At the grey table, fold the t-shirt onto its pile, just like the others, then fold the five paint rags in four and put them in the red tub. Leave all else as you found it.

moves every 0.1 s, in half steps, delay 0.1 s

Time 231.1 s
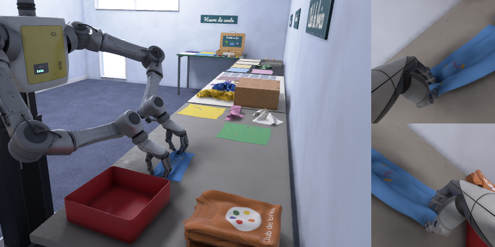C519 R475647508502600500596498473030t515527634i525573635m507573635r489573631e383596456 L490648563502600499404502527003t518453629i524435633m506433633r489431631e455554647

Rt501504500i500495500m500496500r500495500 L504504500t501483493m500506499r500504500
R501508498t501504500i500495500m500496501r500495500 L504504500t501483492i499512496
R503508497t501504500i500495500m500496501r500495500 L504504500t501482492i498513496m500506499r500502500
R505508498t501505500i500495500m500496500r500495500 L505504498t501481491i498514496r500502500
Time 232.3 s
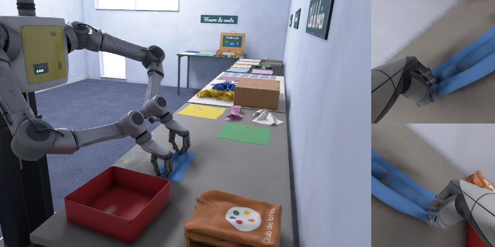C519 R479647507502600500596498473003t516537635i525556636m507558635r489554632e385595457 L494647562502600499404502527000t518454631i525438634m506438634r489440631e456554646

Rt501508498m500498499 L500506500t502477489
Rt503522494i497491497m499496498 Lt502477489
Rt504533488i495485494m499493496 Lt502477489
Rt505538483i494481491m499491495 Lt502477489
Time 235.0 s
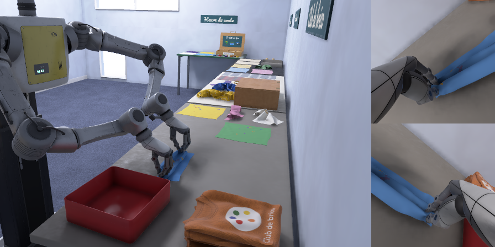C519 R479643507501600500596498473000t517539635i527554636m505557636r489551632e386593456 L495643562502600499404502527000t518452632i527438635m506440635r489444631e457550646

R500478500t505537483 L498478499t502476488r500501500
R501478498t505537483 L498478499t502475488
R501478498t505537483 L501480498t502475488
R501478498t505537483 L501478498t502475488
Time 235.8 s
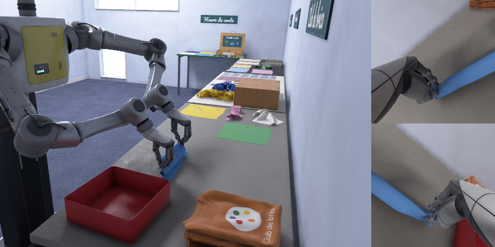C519 R480633507501600500596499473000t517539635i527554636m505557636r489551632e388590454 L495633562501600499404502527000t518451632i525437636m507441635r489445631e457544648

R485466505t505537483 L486466503t503475487e503470503
R481464506t505537483 L483464504t503475487e502468505
R481464504t505537483 L481464506t503475487e501470509
R483466504t505537483 L483464506t503475487
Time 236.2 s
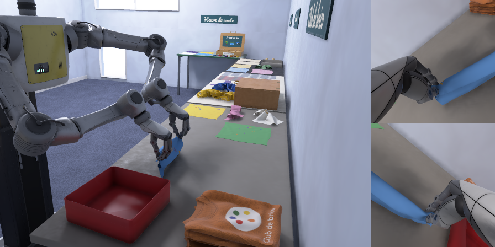C519 R477627508502600500596498473000t517539635i527554636m505557636r489551632e388588453 L493627563502600499404502527000t518451632i525437636m507441635r489445631e457540650

R483464504t505537483e510484491 L483464504t503475487
R483464504t505537483e510482491 L483464504t503475487
R483464504t505537483e509484493 L483464504t503475487
R483464504t505537483 L481466504t503475487
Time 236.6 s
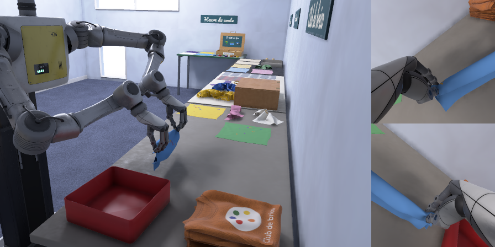C519 R474618509502600500596498473000t517539635i527554636m505557636r489551632e390585450 L489618564502600499404502527000t518451632i525437636m507441635r489445631e457533653

R483468504t505537483 L483468504t503475487
R489482502t505537483 L489482502t503475487
R496494500t505537483 Lt503475487
Rt505537483 Lt503475487
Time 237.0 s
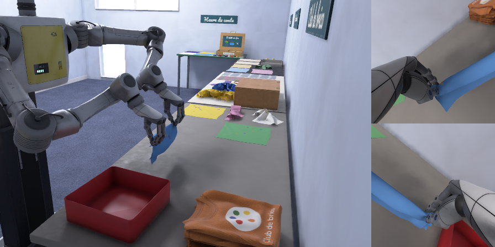C519 R472613510502600500596498473000t517539635i527554636m505557636r489551632e390584450 L487613565502600499404502527000t518451632i525437636m507441635r489445631e456530655

Rt505537483 Lt503475487
Rt505537483 L498500499t503475487
Rt505537483 Lt503475487
Rt505537483 Lt503475487
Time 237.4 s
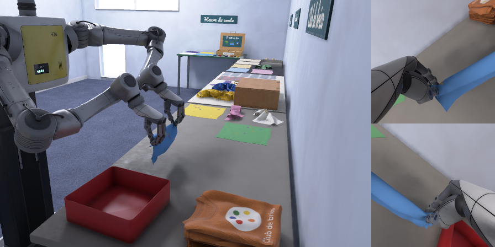C519 R472613510501600500596499473000t517539635i527554636m505557636r489551632e390584450 L487613565501600500404501527000t518451632i525437636m507441635r489445631e456530655

Rt505537483 Lt503475487
Rt505537483 Lt503475487
Rt505537483 Lt503475487
Rt505537483 Lt503475487
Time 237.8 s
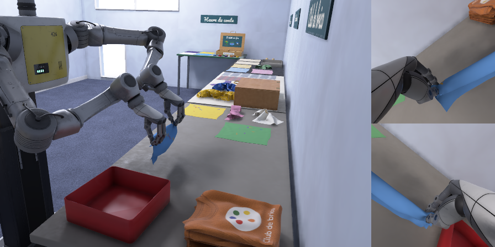C519 R472613510501600500596499473000t517539635i527554636m505557636r489551632e390584450 L487613565501600500404501527000t518451632i525437636m507441635r489445631e456530655

Rt505537483 Lt503475487
Rt505537483 Lt503475487
R506506496t505537483 L506506496t503475487
R523516490t505537483 L523516490t503475487
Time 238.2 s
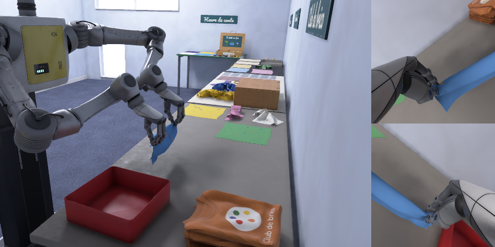C519 R473614509501600500596499473000t517539635i527554636m505557636r489551632e391584450 L488614564501600500404502527000t518451632i525437636m507441635r489445631e456531654

R535524486t505537483 L535522486t503475487
R538526484t505537483 L540524485t503475487
R538524484t505537483 L537524486t503475487e512504475
R538522484t505537483e515490506 L535524486t503475487e511506472
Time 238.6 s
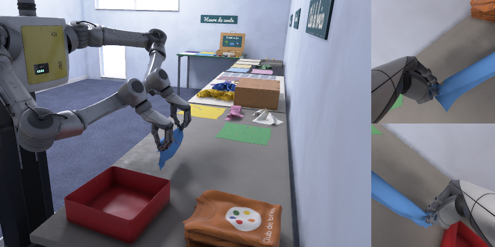C519 R480618507501600500596499473000t517539635i527554636m505557636r489551632e392584452 L495618562501600500404501527000t518451632i525437636m507441635r489445631e458533651

R538522484t505537483 L537522486t503475487
R537522486t505537483 L538520484t503475487
R525526490t505537483 L527526491t503475487
R508522497500500496500t505537483 L508524497499500497500t503475487
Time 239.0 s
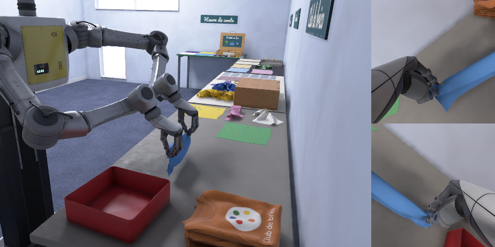C519 R489624504501600500596499473000t517539635i527554636m505557636r489551632e395583454 L504624559501600500404501527000t518451632i525437636m507441635r489445631e460536645

R494522500498500493500t505537483 L493522502498500495500t503475487
R489522502498500493500t505537483 L487520501498500493500t503475487
R489522502t505537483 L487522501498500495500t503475487
R490524503500500496500t505537483 L491522501498500495500t503475487
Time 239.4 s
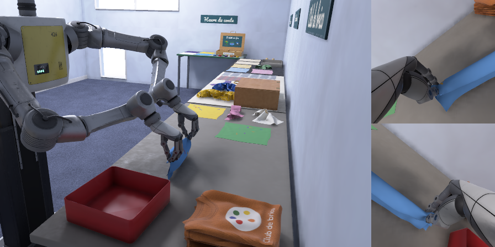C519 R488628504504600499596496473000t517539635i527554636m505557636r489551632e393585454 L503628559504600499404504527000t518451632i525437636m507441635r489445631e459540646

R486524503498500493500t505537483 L488522504498500495500t503475487
R479520505t505537483 L481520506498500495500t503475487
R474516507500500496500t505537483 L474518507500500496500t503475487e495512507
R471518508498500495500t505537483 L471518508500500496500t503475487e496510505
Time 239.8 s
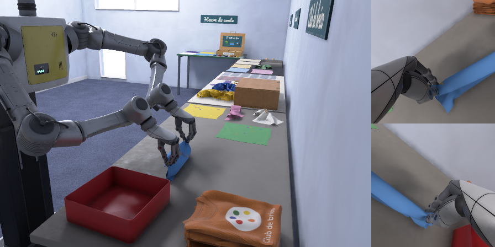C519 R485632505508600498596492473000t517539635i527554636m505557636r489551632e390589455 L500632560507600497404508527000t518451632i525437636m507441635r489445631e457545647

R472520506498500495500t505537483 L471518508498500495500t503475487
R474520507500500496500t505537483e486508497 L473520509498500495500t503475487
R474518507500500496500t505537483 L474518507t503475487
R474518507t505537483 L474520507500500496500t503475487
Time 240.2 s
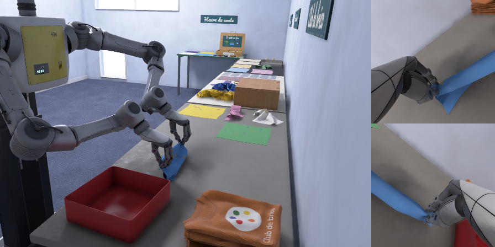C519 R479636507512599497596488473000t517539635i527554636m505557636r489551632e384593454 L494636562511599496404512527000t518451632i525437636m506441635r489445631e455549650

R473520509497500497500t505537483m500487494 L473518509t503475487
R473518509498500495500t505537483 L471518508498500495500t503475487
R474516507500500496500t505537483 L474516507t503475487
R476512506t505537483 L476514506499500497500t503475487
